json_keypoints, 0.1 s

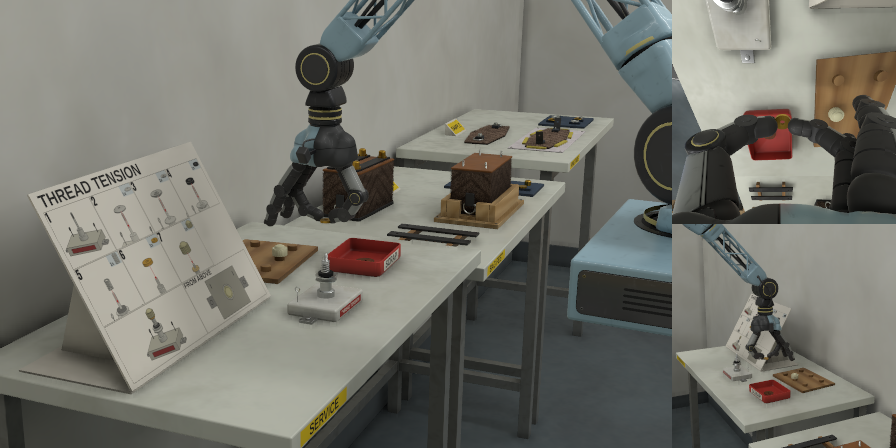R 709 -136 112, 0 -1 -100, 100 1 0, 12, tips 0 -21 158, 30 98 175, 0 15 161, -30 98 175. Camera -93 1389 578, 44 -86 -27, -89 -46 0
{"arm": {"points": [708.1, -134.5, 232.5, 692.5, -136.4, 112.4, 724.8, -136.1, 112.6], "thumb": [0.0, -20.5, 158.4], "index": [30.3, 97.8, 175.4], "middle": [0.0, 15.1, 160.6], "ring": [-30.3, 98.1, 175.5]}}

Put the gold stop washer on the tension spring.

{"arm": {"points": [675.9, -89.2, 239.4, 665.9, -93.5, 119.5, 685.0, -87.5, 119.3], "thumb": [0.0, -14.4, 155.0], "index": [30.3, 97.9, 175.4], "middle": [0.0, 5.1, 155.8], "ring": [-30.3, 97.9, 175.6]}}
